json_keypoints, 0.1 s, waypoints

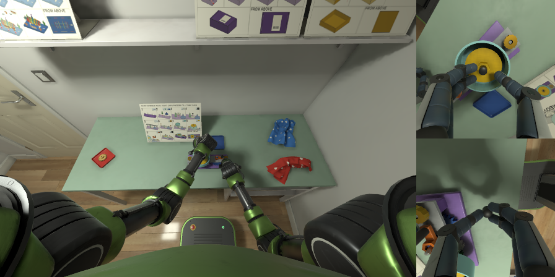R 437 -108 853, 1 1 -100, -100 -2 -1, 7, tips 0 -12 145, 12 13 147, -12 11 146. L 539 52 916, -4 2 -100, 75 66 -2, 30, tips 0 24 146, 12 -23 147, -12 -23 146. Base. Head 0 57. Camera 102 -1 1795, 54 0 -84, 0 -100 0
{"right": {"points": [436.4, -108.7, 973.2, 450.6, -107.6, 853.3, 423.7, -108.1, 853.1], "thumb": [0.0, -11.9, 144.6], "index": [11.5, 12.7, 146.7], "middle": [-11.5, 11.4, 146.3]}, "left": {"points": [543.4, 49.4, 1036.3, 557.3, 68.7, 916.1, 519.7, 35.9, 916.9], "thumb": [0.0, 24.1, 145.8], "index": [11.5, -22.9, 146.7], "middle": [-11.5, -23.1, 146.3]}, "base": [0.0, 0.0, 0.000], "head": [0.001, 1.000]}

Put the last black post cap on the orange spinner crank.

{"right": {"points": [497.2, -80.3, 1035.1, 507.8, -79.4, 915.2, 487.8, -79.7, 915.1], "thumb": [0.0, -0.8, 140.2], "index": [11.5, 1.8, 142.7], "middle": [-11.5, 3.1, 142.9]}, "left": {"points": [543.2, 123.9, 1035.7, 557.2, 142.9, 915.5, 519.7, 110.2, 916.2], "thumb": [0.0, 24.3, 145.3], "index": [11.5, -23.5, 146.8], "middle": [-11.5, -23.3, 146.2]}, "base": [-0.1, 0.1, 0.000], "head": [-0.004, 1.001]}
